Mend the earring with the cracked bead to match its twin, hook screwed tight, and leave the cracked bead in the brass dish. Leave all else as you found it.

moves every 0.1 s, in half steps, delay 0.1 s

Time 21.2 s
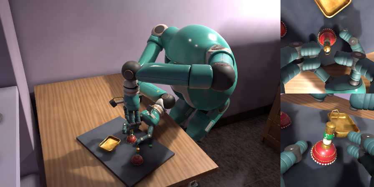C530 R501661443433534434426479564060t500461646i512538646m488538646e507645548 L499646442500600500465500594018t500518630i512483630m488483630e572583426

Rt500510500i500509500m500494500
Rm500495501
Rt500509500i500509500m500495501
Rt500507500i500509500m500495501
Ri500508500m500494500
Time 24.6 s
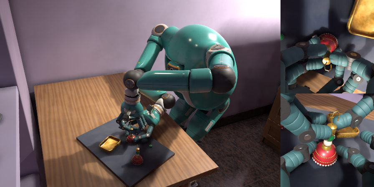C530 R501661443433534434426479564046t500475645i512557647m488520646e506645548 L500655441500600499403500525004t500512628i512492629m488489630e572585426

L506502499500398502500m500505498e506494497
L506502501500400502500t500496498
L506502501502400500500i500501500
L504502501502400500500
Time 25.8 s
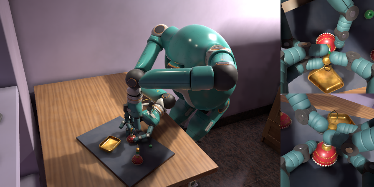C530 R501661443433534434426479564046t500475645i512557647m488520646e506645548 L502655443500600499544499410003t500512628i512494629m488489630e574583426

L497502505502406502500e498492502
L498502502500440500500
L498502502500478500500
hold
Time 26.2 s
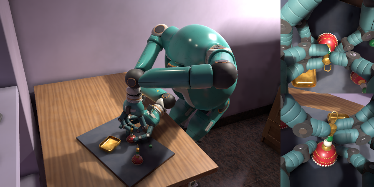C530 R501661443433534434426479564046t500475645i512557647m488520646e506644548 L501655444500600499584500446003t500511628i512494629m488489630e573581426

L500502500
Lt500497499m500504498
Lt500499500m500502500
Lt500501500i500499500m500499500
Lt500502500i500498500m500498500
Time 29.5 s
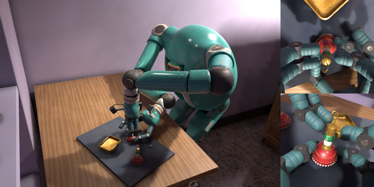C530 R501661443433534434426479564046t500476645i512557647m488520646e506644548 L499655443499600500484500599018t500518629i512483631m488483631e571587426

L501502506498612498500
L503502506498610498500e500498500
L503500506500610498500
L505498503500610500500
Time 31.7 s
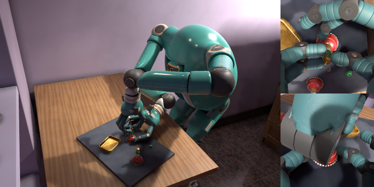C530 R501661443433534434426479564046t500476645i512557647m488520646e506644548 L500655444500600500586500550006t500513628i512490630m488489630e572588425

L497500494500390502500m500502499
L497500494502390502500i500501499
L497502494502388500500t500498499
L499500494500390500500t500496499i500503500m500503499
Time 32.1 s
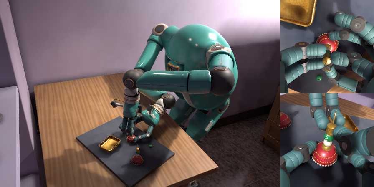C530 R501661443433534434426479564046t500476645i512557647m488520646e506644548 L499655443499600500521500598006t500513628i512491629m488489630e572587426

L499500492500390500500e502494500
L501500492502390502500m500504499e504492499
L503500493502390502500e504494499
Rt500498501m500499501 L503500493500390500500t500496498i500501500m500505499
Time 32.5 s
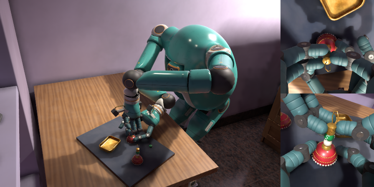C530 R501661443433534434426479564046t500475645i512557647m488520646e506645548 L499655442499600500443500582004t500512629i512493629m488489630e572586426

Rt500497501 L505502495500388500500
Rt500497501 L505502495502390502500t500495498i500501500m500505498
Rt500498500m500497499 L506502497502390502500e506492497
Rt500500499m500496498 L506502499502390500500
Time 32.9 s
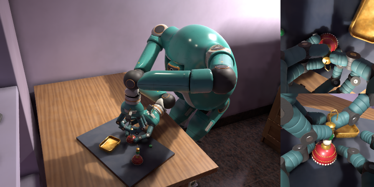C530 R501661443433534434426479564049t500472646i512557647m488521648e506645548 L500655441499600500401499513003t500512629i512494629m488489631e573586425

Rt500502499 L506502501502390500500t500497498
L506502501500390500500t500497499i500499501
L505502503500388502500t500498499m500504499
Rt500505500m500500501 L505502503500388502500e505490503
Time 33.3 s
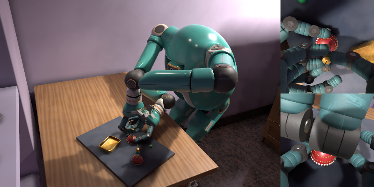C530 R501661443433534434426479564050t500472646i512557647m488520646e506645548 L502655441500600500423499436003t500512629i512494629m488489631e574585425

Rt500508499 L503502504502390500500i500499500
Rt500509499 L503502506502390500500t500498499m500503499
Rt500510498m500498499 L501502506502390500500i500499500
L501502506500390500500
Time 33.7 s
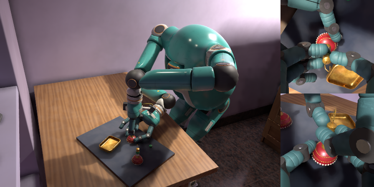C530 R501661443433534434426479564048t500475646i512557647m488522648e506645548 L502655442499600500495500400004t500512629i512493629m488489631e574583426

Rt500508497m500496498 L499502506500390500500e496494503
L499502504500390502500m500504498
L499502504502398502500t500498499i500501500
R496500501 L498502502502436500500
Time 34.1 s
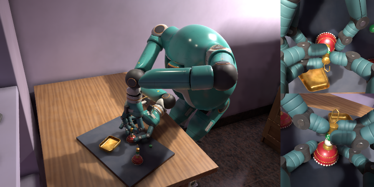C530 R501661443433534434426479564046t500476645i512557647m488523647e506645548 L502655443499600499570500428003t500511629i512493630m488489631e573582426

L498502500500476500500
hold
hold
Lt500499500m500503499
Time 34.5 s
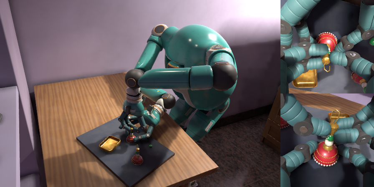C530 R501661443433534434426479564046t500477645i512557647m488523647e506645548 L501655444499600499582500443003t500511629i512493629m488489631e573583426

Lm500501500
Lt500501500i500499500m500499500
Lt500502500i500497500m500498500
Lt500504500i500496500m500497500
Lt500505500i500495500m500496500
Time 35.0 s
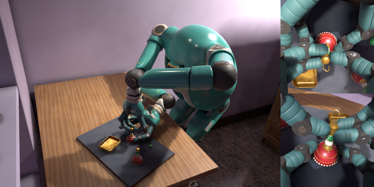C530 R501661443433534434426479564046t500477645i512557647m488523647e506645548 L501655443499600499582500443005t500512629i512493629m488487631e573583426

Lt500505501i500492501m500495500
Lm500495500
Lm500497500
Lt500501500m500501500
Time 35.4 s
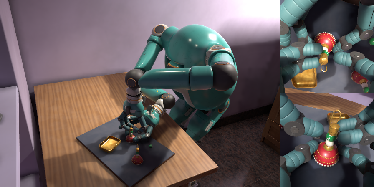C530 R501661443433534434426479564045t500478644i512557647m488523647e506645548 L502655443499600499582500443017t500517629i512485630m488482631e573583426

L500500500500506500500i500499500
L502500498500544500500e504496499
L503500495500588500500
L503500495500606498500
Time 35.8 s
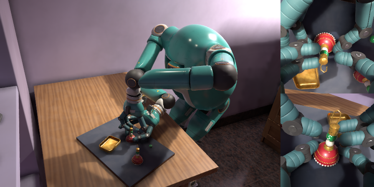C530 R501661443433534434426479564045t500478644i512557647m488523647e506644548 L502655443499600500573500432018t500518629i512483631m488483631e573582426

Rt500491502m500494499 L503502495498610498500
Rt500487503 L501500494498610500500e504502499
Rt500487502m500494499 L499500494498610500500
Rt500493501m500494499 L497498494498610498500
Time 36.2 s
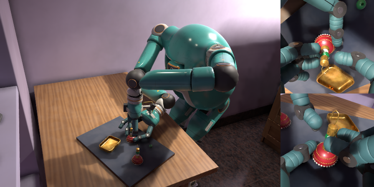C530 R501661443433534434426479564049t500472646i512557647m488521647e506644548 L502655442499600500502500400018t500518629i512483631m488483631e574583425

Rt500503500 L497500494498610498500
Rt500507499m500500501 L497500496500606498500e496502501
Rt500509499m500503501 L498500498500568500500
Rt500513497m500505500 L498500498500526500500
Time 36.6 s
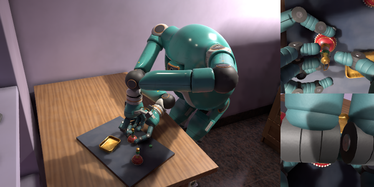C530 R501661443433534434426479564051t500469647i512557647m488517647e506644548 L502655441500600500428500430018t500518629i512483631m488483631e574584425

Rt500513497m500504499 L500502500500504500500
Rt500512496
Rt500507497m500495498
Rt500501499m500492498
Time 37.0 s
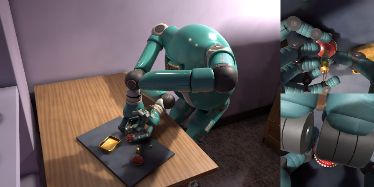C530 R501661443433534434426479564045t500480644i512557647m488527647e506644548 L501655441500600500421499439018t500518629i512483631m488483631e574584425

Rt500499500m500496499
Rt500499501m500501500
Rt500499500i500502500m500502500
Rt500497500i500504500m500504500
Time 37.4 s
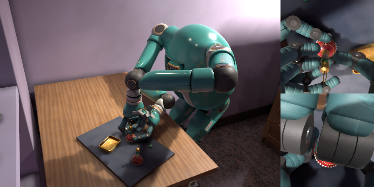C530 R501661443433534434426479564046t500479644i512557647m488527647e506644548 L502655441499600500421499438018t500518629i512483631m488483631e574584425

Rt500496500i500505500m500504500
Rt500489501m500510500
Rt500486501i500499500
Ri500496500
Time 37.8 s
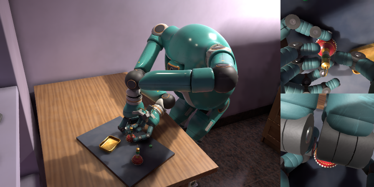C530 R501661443433534434426479564056t500473645i512561647m488532647e506644548 L502655441499600500421499438018t500518629i512483631m488483631e574584425

Ri500495500
Rt500497500i500494500m500501499
Ri500493500
Ri500493500
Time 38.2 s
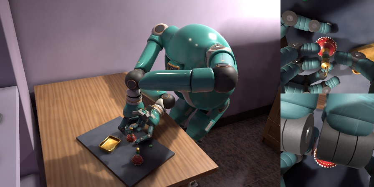C530 R501661443433534434426479564068t500462645i512556647m488538647e506644548 L502655441499600500421499438018t500518629i512483631m488483631e574584425

Ri500493500
Ri500493500
Ri500493500
Ri500493500
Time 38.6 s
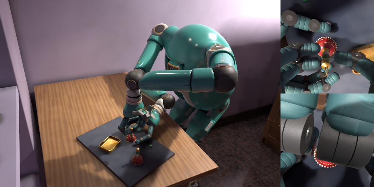C530 R501661443433534434426479564064t500462645i512548647m488538646e506644548 L502655441499600500421499438018t500518629i512483631m488483631e574584425

R498500502i500493500 L498500502
R495500509i500494500 L495500509
R494500513500502500500e500514512 L494500511
L497500509
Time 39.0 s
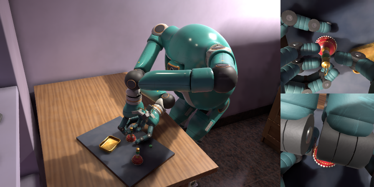C530 R500661443433534434426479564060t500462645i512540647m488538646e506644549 L501655442499600500421499438018t500518629i512483631m488483631e573584426

R498500502
hold
hold
Rt500508500i500509500m500494500
Rm500495501
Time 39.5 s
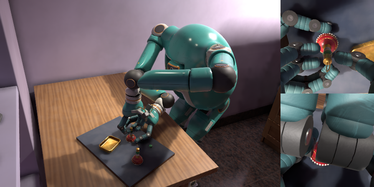C530 R500661445432534435427479565060t500462645i512538647m488538646e506646550 L501655443499600500421499438018t500518629i512483631m488483631e573584426

Rt500508500i500509500m500495501
Rt500507500i500509500m500495501
Ri500508499m500494500
Ri500507500m500494500
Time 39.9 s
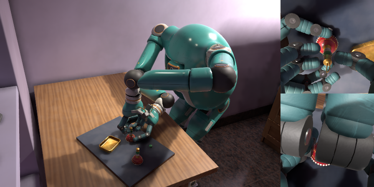C530 R500661445432534435427479565053t500471645i512549647m488532647e506646550 L501655443499600500421499438018t500518629i512483631m488483631e573584426

Ri500505500m500494500
Rt500501500i500504500m500494500
Rm500494500
Rm500494499
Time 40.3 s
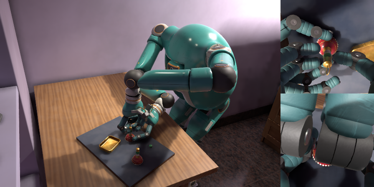C530 R500661445432534435427479565050t500474645i512556647m488525647e506646550 L501655443499600500421499438018t500518629i512483631m488483631e573584426

Rm500495499
Rm500493498
Rt500501500m500493498
Rt500502500m500493498
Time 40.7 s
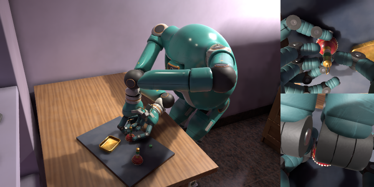C530 R500661445432534435427479565049t500474646i512557647m488521647e506646550 L501655443499600500421499438018t500518629i512483631m488483631e573584426

Rt500503500m500493499 L498500500500508500500
Rt500505499 L498500498500544500500
Rt500506499m500494499 L495500497500582500500
L496500499498600500500
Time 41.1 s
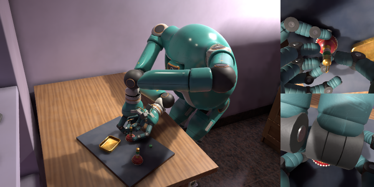C530 R500661445432534435427479565048t500473646i512557647m488520647e506646550 L500655443499600500413499450018t500518629i512483631m488483631e573585426

L494500501498604500500
L494500501498604498500e490498504
L494500501498604498500
L494500503500604500500
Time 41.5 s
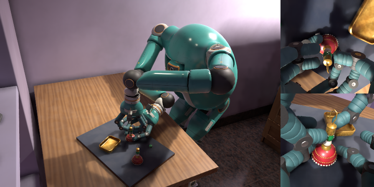C530 R500661445432534435427479565047t500474646i512557647m488520647e506645550 L499655443500600500403500524018t500518629i512483631m488483631e572586426

L496504503500604498500
L496498503498604500500
L497500505498604500500
L499500506500604500500e496500501
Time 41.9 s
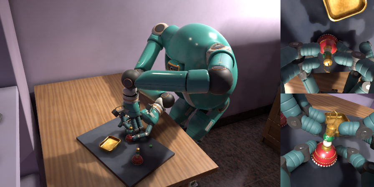C530 R500661445432534435427479565046t500475646i512557647m488519647e506645550 L498655443500600500448500585018t500518629i512483631m488483631e571587426

L499500506500604498500
L501500506498604500500
Rt500498499m500500499 L501498504498604500500
Rt500497499 L503500504500604498500
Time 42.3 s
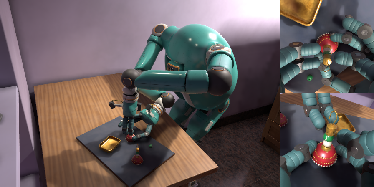C530 R500661445432534435427479565046t500476646i512557647m488520647e506646549 L498655445499600499523501597018t500518629i512483631m488483631e570588426

Rt500497499 L503500504500604498500e502498500
Rm500499499 L505502503500604500500
Rm500497499 L507500503500604500500
Rt500502501 L506502501498604498500
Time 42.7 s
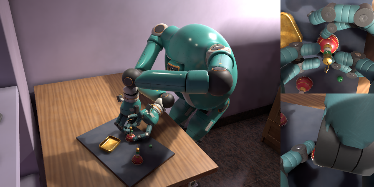C530 R500661445432534435427479565050t500472645i512557647m488521646e506646550 L499655445499600500585501553018t500518629i512483631m488483631e571588426

L504498499498598500500
L502500500500562500500
hold
L500500500
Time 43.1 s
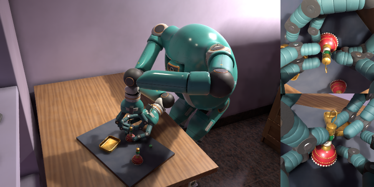C530 R500661445432534435427479565049t500473646i512557647m488520646e506646550 L500655446499600500600501491018t500518629i512483631m488483631e572589425

hold
Lt500496500i500504500m500505500
Lt500495500i500505500
L498498500i500505500m500505500
Lt500496500i500505500m500504500
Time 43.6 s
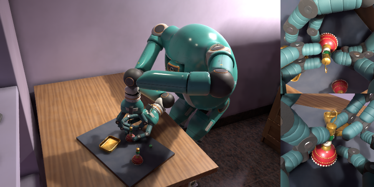C530 R500661445432534435427479565049t500473646i512557647m488520646e506646550 L500655446499600500600501490012t500515629i512486631m488486631e572589425

L500500500500494500500t500497500e496490503
L498500500500454500500t500501499i500501499m500502499
L496500499500414500500t500500498i500501499m500503498
L496502499502394500500t500498497i500502498m500504497
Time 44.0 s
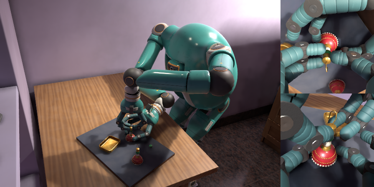C530 R500661445432534435427479565049t500473646i512557647m488520646e506645550 L500655446499600500600501504006t500513630i512490630m488488632e571587426

L495500497502390502500t500497498
Rt500503499m500499501 L495500497500390502500
Rt500504499m500498501 L495500497500390500500t500496499i500502500m500505498e494490503
Rt500505498m500497501 L497500496502390500500
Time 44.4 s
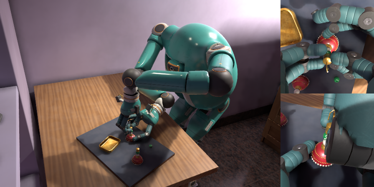C530 R500661445432534435427479565049t500473646i512557647m488521647e506645550 L499655445499600500566501575005t500513628i512492629m488489630e571588426

Rt500505498m500495500 L497498494502390502500
Rm500494498 L499500492502390502500t500496498i500501500m500506498
Rt500504499 L501500494500390500500i500501500
L503500493500390500500
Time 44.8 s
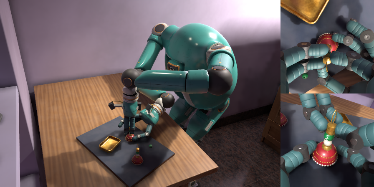C530 R500661445432534435427479565047t500475645i512557647m488521648e506645550 L498655444499600500490500600004t500512629i512493629m488489631e570587426

L503500493502390500500e502490500
L503500493502390502500
L503500495500390502500t500497499m500504498
Rt500499501m500498499 L505500495500390500500i500499500
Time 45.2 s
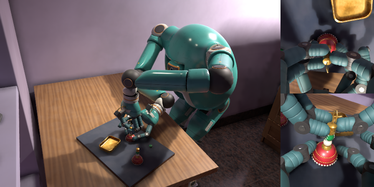C530 R500661445432534435427479565047t500475645i512557647m488521647e506646549 L499655443499600500420500560003t500512629i512494629m488490631e571586426

Rt500498501m500498498 L506500497502390500500t500498499m500503498
Rt500498502 L506500499502390500500i500499501m500503499e504494499
Rm500497498 L506502501502390500500
R500502500t500501500m500496499 L504502501500390502500
